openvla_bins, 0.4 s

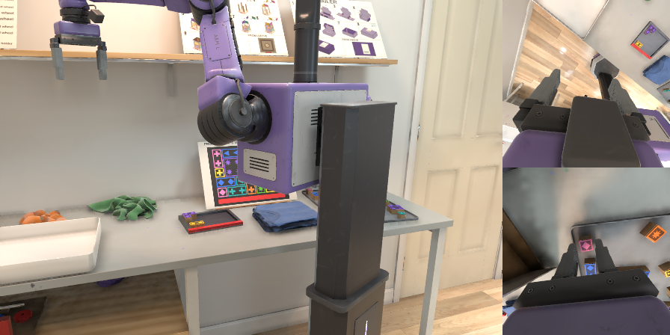R 277 85 1712, 0 97 23, 96 -6 27, 35. L -429 -235 919, 0 97 23, 72 -16 67, 94. Base. Camera 526, 0 -97 -23

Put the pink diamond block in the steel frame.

128 136 130 128 128 128 94 128 128 128 128 128 128 255 128 128 128
